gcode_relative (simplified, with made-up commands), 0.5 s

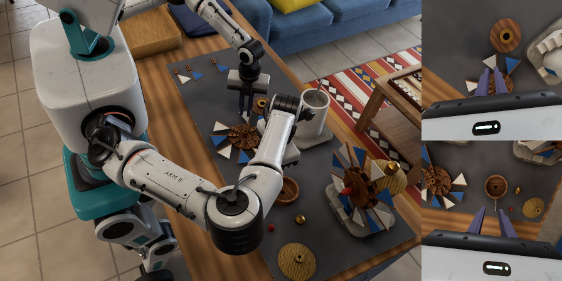R 410 -301 980, 0 0 -100, 0 -100 0, 38. L 495 5 885, 0 0 -100, 82 -57 1, 14. Base. Camera 78 -693 1770, 23 56 -79, 92 -38 -1

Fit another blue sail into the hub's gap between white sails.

T2 G91 G1 X8.1 Y115.4 Z4.4 A-0.2 B-0.2 C11.0 S26.2
